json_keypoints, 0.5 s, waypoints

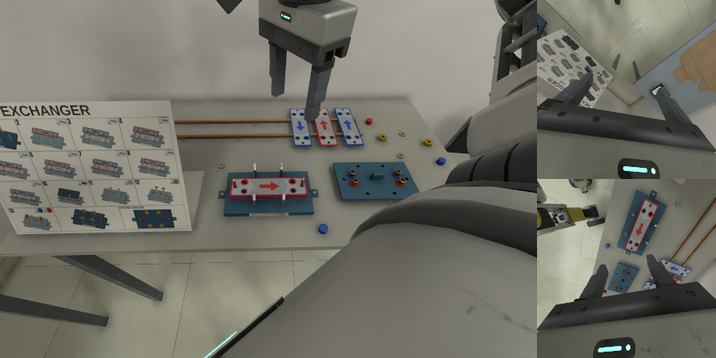R 319 -251 1142, 0 0 -100, 100 0 0, 68. L 412 366 1353, 0 0 -100, 0 100 0, 110. Base. Head -36 52. Camera 101 -45 1330, 50 -36 -79, -59 -81 0
{"right": {"points": [319.1, -251.4, 1262.2, 274.9, -251.0, 1142.2, 363.1, -251.3, 1142.2]}, "left": {"points": [412.6, 366.2, 1472.6, 412.4, 431.4, 1352.7, 412.4, 301.4, 1352.5]}, "base": [0.0, 0.0, 0.000], "head": [-0.630, 0.909]}

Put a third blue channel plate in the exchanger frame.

{"right": {"points": [320.4, -249.9, 1262.2, 276.0, -249.6, 1142.3, 364.2, -249.9, 1142.1]}, "left": {"points": [411.4, 368.1, 1472.6, 411.4, 433.2, 1352.6, 411.5, 303.2, 1352.6]}, "base": [0.0, 0.0, -0.079]}
